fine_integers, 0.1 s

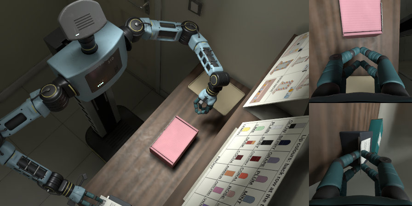R 425 -421 930, 84 26 -47, 45 14 88, 0, tips 19 -4 130, 19 7 130, -19 7 130, -19 -5 130. L 506 233 990, -7 -34 -94, -100 5 6, 0, tips 19 5 131, 19 -8 131, -19 -7 130, -19 6 130. Base. Camera 713 -340 2151, -31 34 -89, 76 65 -1
42512,-42140,92976,13519,18266,10942,0,1873,-438,13001,1857,689,13041,-1857,660,13048,-1857,-484,12976,50640,23328,98969,19604,-20412,2889,0,1878,523,13092,1857,-764,13065,-1857,-666,13038,-1857,641,13034,0,0,0

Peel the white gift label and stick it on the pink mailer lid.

41858,-40162,96307,13526,18031,10919,0,1874,343,12605,1857,-775,12286,-1857,-762,12311,-1857,706,12341,50414,23335,99102,19610,-20422,2910,0,1878,248,12986,1857,-351,12911,-1857,-273,12896,-1857,300,12879,-12,0,-3
